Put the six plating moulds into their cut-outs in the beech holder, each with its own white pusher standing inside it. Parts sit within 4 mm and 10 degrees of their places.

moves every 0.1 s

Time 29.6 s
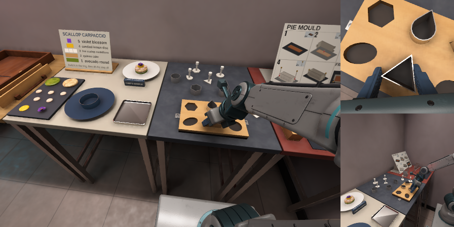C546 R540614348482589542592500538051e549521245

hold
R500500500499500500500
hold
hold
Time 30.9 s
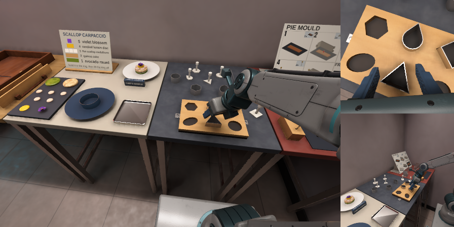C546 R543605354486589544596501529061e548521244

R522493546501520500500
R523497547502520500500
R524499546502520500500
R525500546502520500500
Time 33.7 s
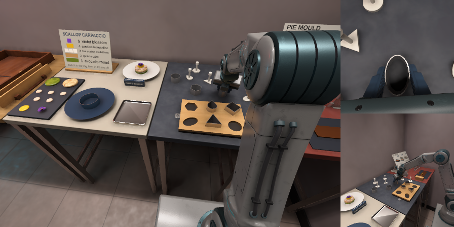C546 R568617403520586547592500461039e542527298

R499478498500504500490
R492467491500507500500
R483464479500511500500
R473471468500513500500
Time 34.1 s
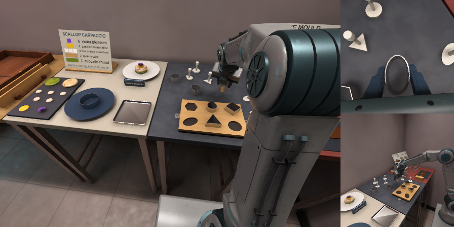C546 R563604398525586545587501450039e540525291

R466484461500514500500
R463495458500515500500
R461500456500515500500
R461500455499514500500
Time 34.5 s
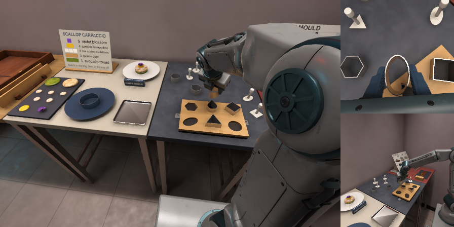C546 R548601380534586539575501433039e539521276

R462501456499514500500
R461501456499514500500
R461501456499514500500
R462505457499514500500
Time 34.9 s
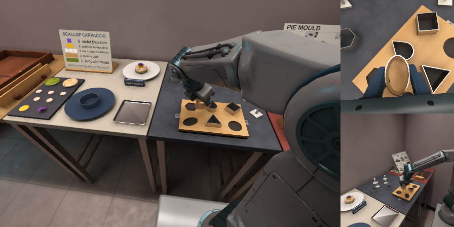C546 R534601365540586532562501422039e540520268

R465512460500514500500
R473517469500511500500
R484520481499508500500
R493517491
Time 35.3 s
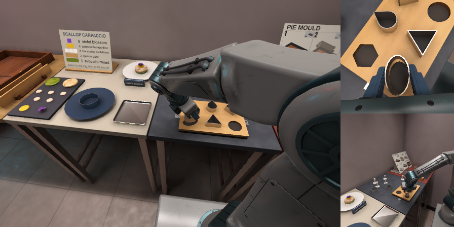C546 R523608351545586525548500412039e538520268

R497510497499502500500
hold
hold
hold
R500501500
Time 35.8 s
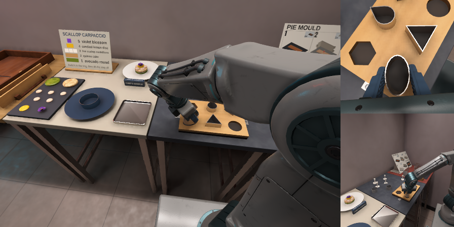C546 R523609351545586524547500412039e537520269

R499503500500500501500
R499504500
R500505500
R500507500
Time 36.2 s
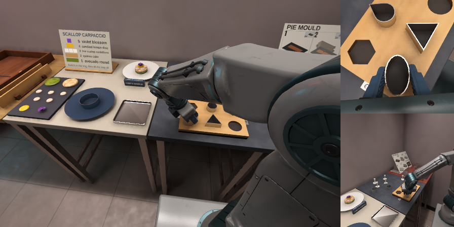C546 R522611351545586524547500412039e537520269

R500509500
hold
R500502500
hold
hold
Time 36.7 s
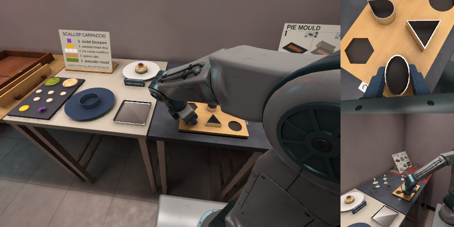C546 R522613351545586524547500412039e536520270

R500500500501500500510
hold
R500500500500500500500
R500500500
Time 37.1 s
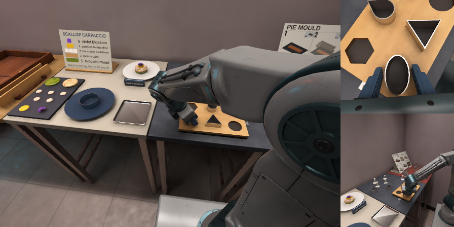C546 R522613351545586524547501412049e536520270

R500494500
R500482500500499500500
R502476508500495500523
R505479521500488499500
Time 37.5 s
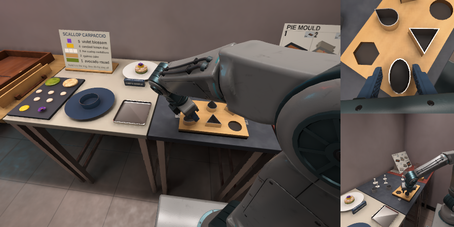C546 R522608352544586526550501413051e538520268

R507487533500483499500
R508493537501482499500
R508497538501482500500
R508499539501482500500
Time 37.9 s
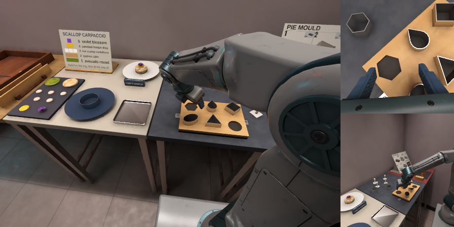C546 R526604368536586537572500430072e538520271

R508500539500482500500
R508500538501481499500
R508500538501481499500
R507500538501482500500
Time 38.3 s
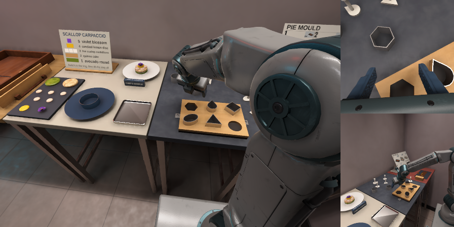C546 R529604384525585546587500452072e536521277

R507503538501482500500
R507506536501482500500
R506508531501484500500e496505521
R504510523501488500500
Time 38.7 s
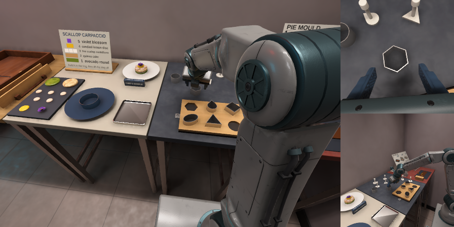C546 R531607398514585551596500473072e535524286

R502509514501493500500
hold
R500501501500499500500
hold
